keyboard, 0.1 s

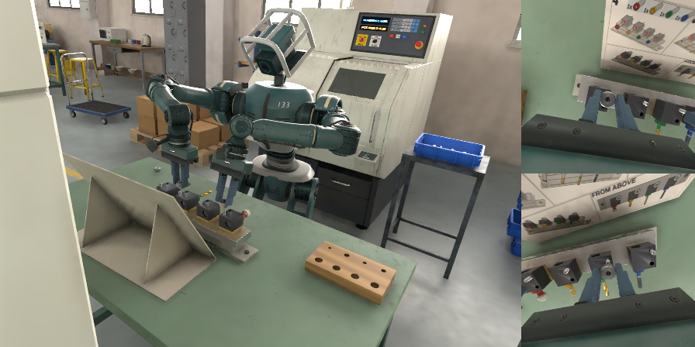R -218 479 973, 0 100 0, -82 -1 58, 26. L -75 474 867, -18 95 -26, -82 0 58, 27. Base. Camera 631, 2 41 91, 100 -6 0

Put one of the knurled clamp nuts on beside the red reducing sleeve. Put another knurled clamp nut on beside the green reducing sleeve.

R> x12 L> f3 x13
